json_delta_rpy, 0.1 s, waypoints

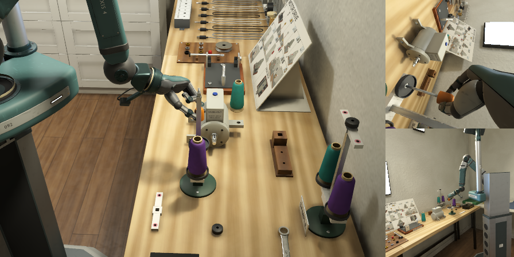R 394 354 217, 75 7 -65, -6 100 4, 9, tips 15 31 124, 15 65 125, 6 45 62. Base. Camera 914 -401 848, -46 65 -60, 81 58 0

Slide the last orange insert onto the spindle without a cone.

{"arm": {"position": {"x": -1.9, "y": 1.8, "z": -40.5}, "rotation": {"roll": 0.1, "pitch": 0.6, "yaw": -0.5}, "grip": 0.00, "thumb": {"thumb_x": 0.5, "thumb_y": 10.2, "thumb_z": -2.6}, "index": {"index_x": 1.3, "index_y": -9.5, "index_z": -2.3}, "middle": {"middle_x": 0.0, "middle_y": -0.9, "middle_z": 0.9}}, "base": {"forward": 0.2, "left": 0.0, "turn_left": 0.0}}
